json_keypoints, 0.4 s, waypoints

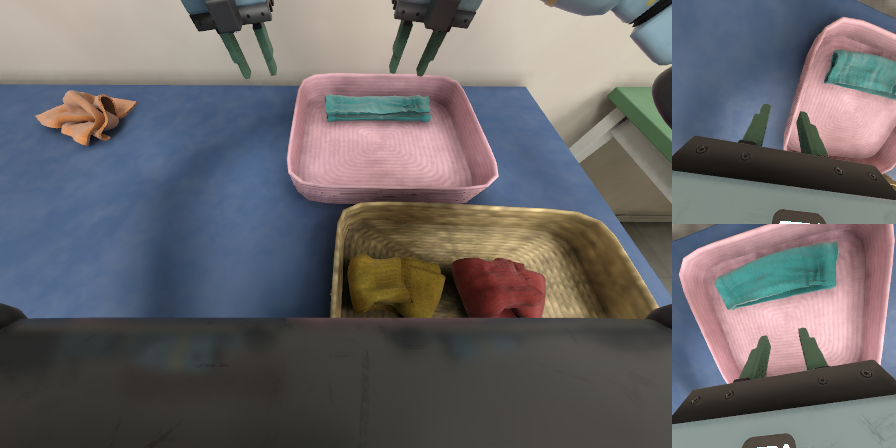R 653 -128 164, 14 11 -98, 3 -99 -11, 41. L 649 138 163, 14 -11 -98, 1 -99 11, 38. Base. Head 0 61. Camera 213 0 376, 48 0 -87, 0 -100 0
{"right": {"points": [635.8, -142.0, 282.4, 652.3, -98.2, 167.8, 653.8, -158.5, 161.1]}, "left": {"points": [632.7, 151.1, 280.7, 649.6, 109.0, 165.8, 649.2, 166.9, 159.3]}, "base": [0.0, 0.0, 0.000], "head": [0.001, 1.066]}

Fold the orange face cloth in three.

{"right": {"points": [636.2, -141.7, 282.2, 652.6, -98.0, 167.6, 654.2, -158.2, 160.9]}, "left": {"points": [633.1, 151.4, 280.4, 649.9, 109.2, 165.5, 649.5, 167.1, 159.0]}, "base": [0.4, 53.4, 0.000]}
